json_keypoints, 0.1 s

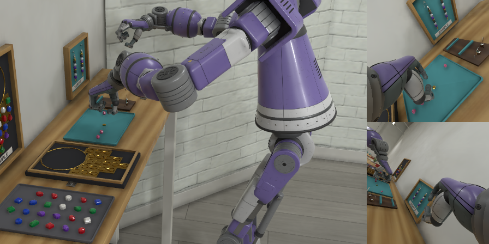R 614 -134 155, 26 62 -74, 30 68 67, 8, tips 17 31 106, 18 64 108, 6 43 74, -10 40 66. L 479 242 45, 1 0 -100, -100 5 -1, 8, tips 17 -30 106, 18 -64 108, 6 -43 74, -10 -40 66. Base. Camera -265 1495 729, 32 -84 -44, -93 -37 4
{"right": {"points": [582.6, -208.1, 244.5, 609.7, -143.6, 145.9, 617.9, -124.7, 164.5], "thumb": [17.4, 30.8, 106.2], "index": [17.8, 63.9, 108.0], "middle": [6.2, 43.2, 74.3], "ring": [-10.0, 40.3, 66.0]}, "left": {"points": [477.9, 242.3, 165.0, 464.4, 243.0, 44.9, 492.7, 241.4, 45.1], "thumb": [17.4, -30.3, 106.2], "index": [17.6, -64.1, 108.2], "middle": [6.5, -43.0, 74.4], "ring": [-9.6, -40.4, 65.6]}, "base": [0.0, 0.0, 0.000]}

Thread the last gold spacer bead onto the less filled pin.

{"right": {"points": [582.5, -208.0, 244.5, 609.5, -143.7, 145.9, 617.9, -124.6, 164.6], "thumb": [17.4, 30.0, 105.9], "index": [17.7, 63.8, 108.0], "middle": [6.1, 43.3, 74.5], "ring": [-9.9, 40.1, 66.6]}, "left": {"points": [481.6, 245.4, 157.5, 468.2, 246.2, 37.4, 496.6, 244.7, 37.6], "thumb": [17.4, -29.9, 106.2], "index": [17.5, -63.9, 108.1], "middle": [6.4, -43.1, 74.6], "ring": [-9.6, -40.4, 65.7]}}
